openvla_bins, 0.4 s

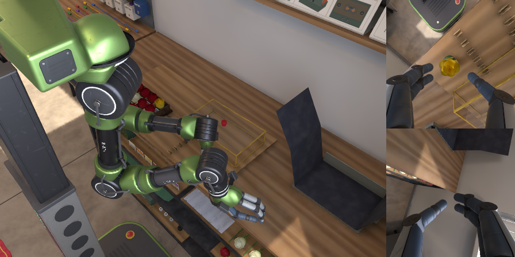R 182 255 1032, 78 56 28, 57 -45 -68, 13, tips 0 -15 146, 12 14 146, -12 14 147. L 53 110 1385, 3 70 71, 6 -71 70, 65, tips 0 42 145, 12 -41 147, -12 -41 147. Base. Camera 1164, -3 -70 -71

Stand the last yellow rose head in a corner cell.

128 128 128 128 128 128 25 128 128 128 128 128 128 128 128 128 131 147 146 128 129 130 75 128 116 128 128 140 128 128 140 128 128 128 128
